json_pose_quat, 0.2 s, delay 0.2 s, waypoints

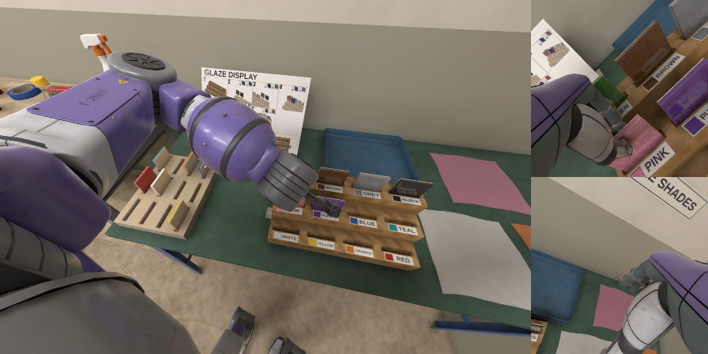R 502 -288 542, 0 0 -100, 100 0 0, 96, tips 15 -12 123, 21 106 124, 4 106 125, -13 107 122. L 401 91 141, 2 7 -100, -99 -11 -3, 2, tips 15 -37 125, 21 -55 126, 5 -53 126, -13 -51 121. Base. Head 28 52. Camera 138 35 543, 54 29 -79, 47 -88 0
{"right": {"position": [0.502, -0.288, 0.542], "rotation": [0.000, 0.707, 0.707, 0.001], "gripper": 0.096, "thumb": [0.015, -0.012, 0.123], "index": [0.021, 0.106, 0.124], "middle": [0.004, 0.106, 0.125], "ring": [-0.013, 0.107, 0.122]}, "left": {"position": [0.401, 0.091, 0.141], "rotation": [0.036, -0.746, 0.665, 0.016], "gripper": 0.002, "thumb": [0.015, -0.037, 0.125], "index": [0.021, -0.055, 0.126], "middle": [0.005, -0.053, 0.126], "ring": [-0.013, -0.051, 0.121]}, "base": [0.000, 0.000, 0.000], "head": [0.487, 0.908]}

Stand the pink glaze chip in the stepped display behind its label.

{"right": {"rotation": [0.000, 0.707, 0.707, 0.000]}, "left": {"position": [0.401, 0.091, 0.133], "rotation": [0.036, -0.746, 0.664, 0.016], "gripper": 0.000, "thumb": [0.012, -0.058, 0.116], "index": [0.020, -0.043, 0.121], "middle": [0.004, -0.045, 0.122], "ring": [-0.012, -0.048, 0.120]}, "head": [0.485, 0.908]}
